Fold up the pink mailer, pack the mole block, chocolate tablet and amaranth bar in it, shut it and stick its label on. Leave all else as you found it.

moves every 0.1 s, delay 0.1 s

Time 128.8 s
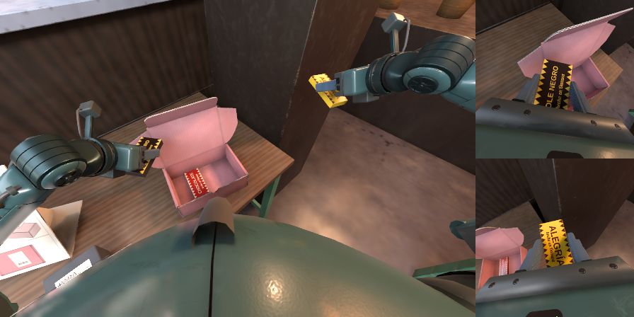C552 R556563360472558577594500535049e626546273 L439591329512570570599500483058e381583241 E495552

B498501554
B498501541
B499500525
hold
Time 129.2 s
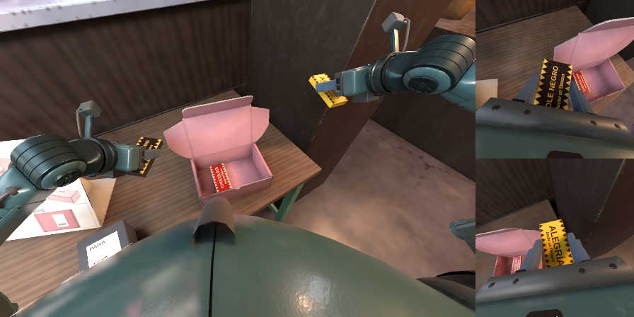C552 R556563360472558577594500535049e627546270 L439591328512570570599500483058e382583244 E495552

hold
hold
hold
hold
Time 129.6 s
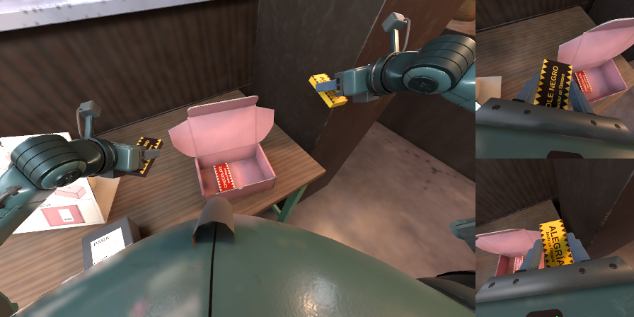C552 R556563360472558577594500535049e627546270 L439591328512571570599500483058e382583245 E495552

hold
R486516496498500499500
R471532493497501499500
R464539492496501499500
